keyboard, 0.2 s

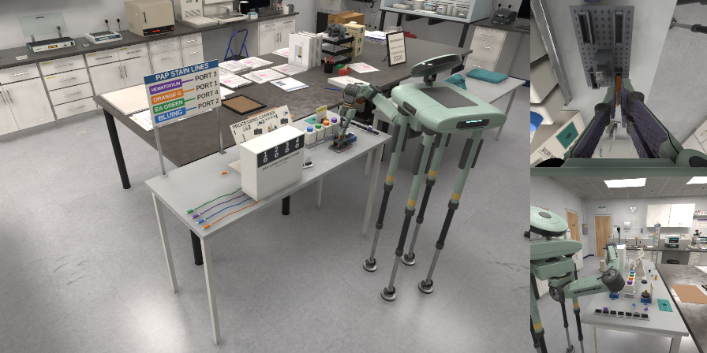R 445 1003 1992, -17 97 -18, 67 -1 -74, 6. Base. Camera 2023, 0 55 83, 100 1 0

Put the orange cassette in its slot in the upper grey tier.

> d1 j1 x6
